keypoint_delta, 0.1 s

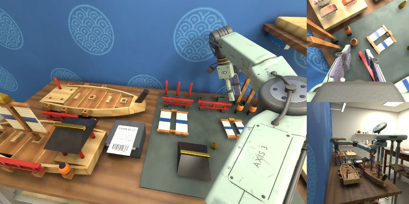R 350 388 513, 38 88 -29, -62 1 -78, 40. Base. Head 29 40. Camera 499, 0 65 76, 100 0 0

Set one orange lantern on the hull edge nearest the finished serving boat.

R526514498503498493501498495 B500500500 E500500
